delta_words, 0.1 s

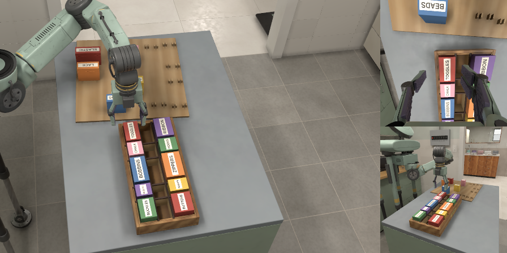R -98 1139 977, 1 100 -1, 98 -1 20, 76. Base. Camera 2136, 6 76 64, 100 -8 0

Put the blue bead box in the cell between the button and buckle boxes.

R left 22 away 60 cw 1 tipleft 1
